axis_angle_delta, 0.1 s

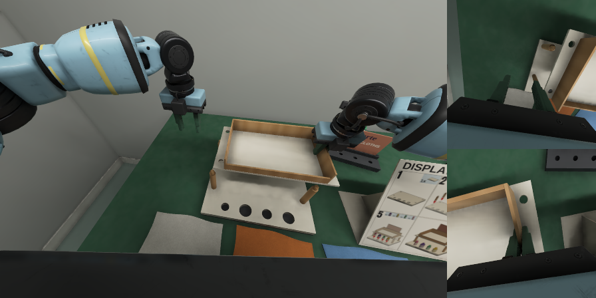R 503 -315 993, 21 -2 -98, -15 -99 -1, 5. L 531 118 1066, 0 0 -100, -15 -99 -1, 46. Base. Camera 160 2 1373, 67 1 -74, 2 -100 0

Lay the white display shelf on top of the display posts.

right position: -0.8 1.5 -0.4; rotation: 1.00 -0.05 0.07 1.2; gripper: 0.0
left position: 0.0 0.0 0.0
base: 0.0 0.0 0.0
